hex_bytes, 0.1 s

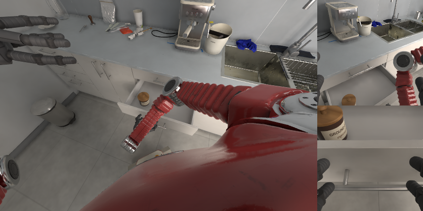R -72 663 301, 27 57 78, 95 -1 -32, 104, tips 19 -60 147, 18 60 147, -18 59 147, -18 -60 146. L -245 134 280, 78 27 57, 59 -2 -81, 126, tips 18 74 147, 18 -74 147, -18 -74 147, -18 74 147. Camera 1379, 0 84 54, 100 0 0

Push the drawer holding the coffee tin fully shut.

83080887C80080A81A2BF800800800800800800800800800800800800800800800800800800000800800800800800800800800800800800800
